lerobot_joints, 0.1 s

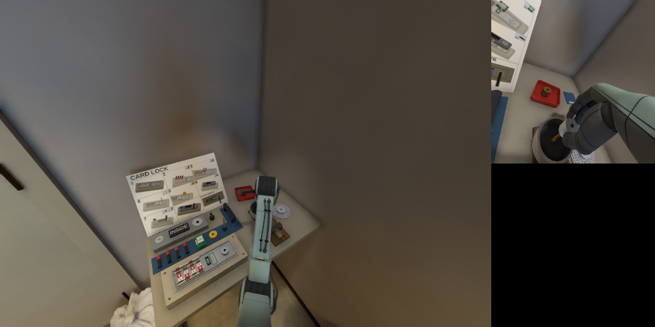R joints 15 30 110 1 -96 -1, 701 -139 998, 12 -3 -99, 97 -22 12, 25, tips 19 33 149, 31 78 149, 8 77 149, -13 52 68. Torso joints 590. Base. Camera 119 -9 1591, 84 -8 -54, -10 -100 0
{"j1.pos": 14.8, "j2.pos": 30.5, "j3.pos": 109.9, "j4.pos": 1.1, "j5.pos": -96.3, "j6.pos": -1.4, "grip.pos": 22, "thumb_x.pos": 19.4, "thumb_y.pos": 33.2, "thumb_z.pos": 148.5, "index_x.pos": 31.0, "index_y.pos": 77.6, "index_z.pos": 149.5, "middle_x.pos": 8.5, "middle_y.pos": 76.9, "middle_z.pos": 149.4, "ring_x.pos": -13.3, "ring_y.pos": 52.0, "ring_z.pos": 67.6, "t1.pos": 589.9, "forward.pos": 0.0, "left.pos": 0.0, "turn_left.pos": 0.0}

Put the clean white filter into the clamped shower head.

{"j1.pos": 14.8, "j2.pos": 30.0, "j3.pos": 109.6, "j4.pos": 1.2, "j5.pos": -95.5, "j6.pos": -1.4, "grip.pos": 9, "thumb_x.pos": 20.3, "thumb_y.pos": 44.5, "thumb_z.pos": 145.7, "index_x.pos": 30.1, "index_y.pos": 71.9, "index_z.pos": 147.9, "middle_x.pos": 8.3, "middle_y.pos": 71.4, "middle_z.pos": 147.6, "ring_x.pos": -13.3, "ring_y.pos": 51.4, "ring_z.pos": 67.5, "t1.pos": 589.9, "forward.pos": 0.0, "left.pos": 0.0, "turn_left.pos": 0.0}
